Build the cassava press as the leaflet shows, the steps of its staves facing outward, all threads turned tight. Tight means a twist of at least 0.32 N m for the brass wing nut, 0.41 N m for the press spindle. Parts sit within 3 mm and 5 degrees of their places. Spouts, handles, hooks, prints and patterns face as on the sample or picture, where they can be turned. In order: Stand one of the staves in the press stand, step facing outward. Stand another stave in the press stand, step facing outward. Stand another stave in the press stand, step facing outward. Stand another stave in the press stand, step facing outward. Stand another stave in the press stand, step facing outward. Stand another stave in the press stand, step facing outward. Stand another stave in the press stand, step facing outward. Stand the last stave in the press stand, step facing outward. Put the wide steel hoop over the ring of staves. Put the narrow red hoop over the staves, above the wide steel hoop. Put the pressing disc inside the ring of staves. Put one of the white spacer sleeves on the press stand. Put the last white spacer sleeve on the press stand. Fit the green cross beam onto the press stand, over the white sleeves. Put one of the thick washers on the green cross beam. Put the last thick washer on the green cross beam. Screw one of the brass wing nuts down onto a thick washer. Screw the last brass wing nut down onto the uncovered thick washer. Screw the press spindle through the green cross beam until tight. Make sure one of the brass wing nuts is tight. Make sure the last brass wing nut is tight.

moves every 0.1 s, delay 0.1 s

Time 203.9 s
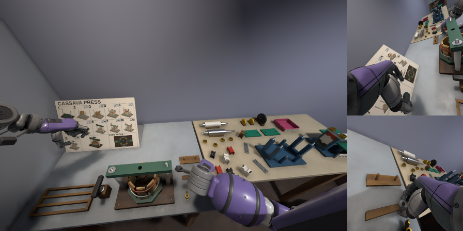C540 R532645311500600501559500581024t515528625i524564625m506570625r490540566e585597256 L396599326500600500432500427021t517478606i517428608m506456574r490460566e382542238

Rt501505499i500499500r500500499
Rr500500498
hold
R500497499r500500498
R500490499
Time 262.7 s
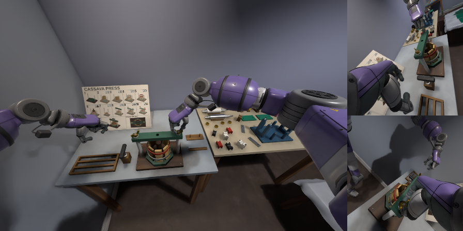C540 R504600341501600500401501486004t513533623i516560624m506544566r490541558e587542306 L415599331500600500432500427021t517478606i517428608m506456574r490460566e384542244

R501500499500544501500t506515496m500500497r500501498
R501501499499541501500t506513497i502487496m500501498r500501499
R501501499499541500500t507510498i502490497m500501498
R501501499500541500500t507507499i501493498r500501499
R501501499500543500500t508504499i500495498
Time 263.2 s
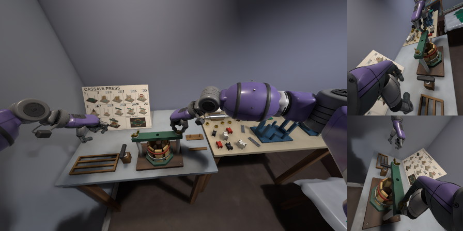C540 R505600341500600499415500553004t511534623i516561625m506545563r490542556e594540302 L415599331500600500432500427021t517478606i517428608m506456574r490460566e384542244

R501501499500547500500t507502500i499497499m500500501r500501500
R500501500500549499500m500500502r500500502
R501501500500551499500t506501501m500499503r500499503
R502501500500551499500t507500501i499498500m500499504r500498504e463512518
R502501500500551499500i499499500m500500504
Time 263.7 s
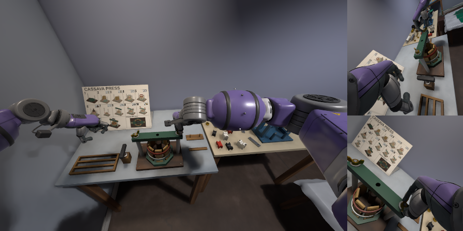C540 R504600341499600499492501600004t504533623i517561625m506544566r490542559e582547308 L415599332500600500432500427021t517478606i517428608m506456574r490460566e384542244

R503501500500548499500m500500503r500499503
R504501499500537498500t513499502i498500500m500500503e468507511
R504501498500526498500r500500502e477500509
R504501498500514498500m500500502r500500502e488498505
Ri496501500
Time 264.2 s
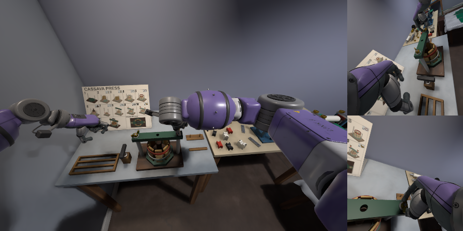C540 R504599341498600500544501590003t499534622i519561625m506544570r490541562e569549312 L415599331500600500432500427021t517478606i517428608m506456574r490460566e384542243

Rt516498502m500500501
Rm500500501r500500501
R505501498499501499500t513498502i497501500 L499500499
R505501498499495499500t512496502i497503500m500500502r500500501 L494499497
R504501498500485498500t512494502i497505500r500500502 L486499495
